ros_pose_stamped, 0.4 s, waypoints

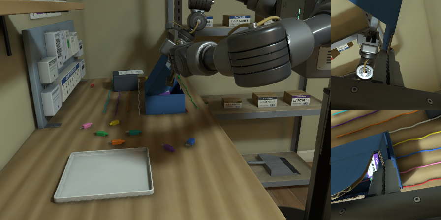R 550 -156 138, 57 10 -82, 9 -99 -6, 2. L 521 24 217, 18 -98 -7, 81 11 57, 2. Base. Camera 489 1053 371, 6 -94 -33, -100 -5 -2
right_pose: {position: {x: 0.5500, y: -0.1560, z: 0.1377}, orientation: {x: -0.953, y: -0.036, z: -0.300, w: 0.041}}
right_gripper: {position: 0.0021}
left_pose: {position: {x: 0.5208, y: 0.0240, z: 0.2175}, orientation: {x: 0.616, y: 0.397, z: -0.258, w: 0.630}}
left_gripper: {position: 0.0020}
base: {forward: 0.0000, left: 0.0000, turn_left: 0.000}

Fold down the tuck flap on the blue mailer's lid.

right_pose: {position: {x: 0.5493, y: -0.1537, z: 0.1365}, orientation: {x: -0.953, y: -0.039, z: -0.298, w: 0.046}}
right_gripper: {position: 0.0221}
left_pose: {position: {x: 0.5221, y: 0.0213, z: 0.2163}, orientation: {x: 0.616, y: 0.398, z: -0.258, w: 0.629}}
left_gripper: {position: 0.0003}
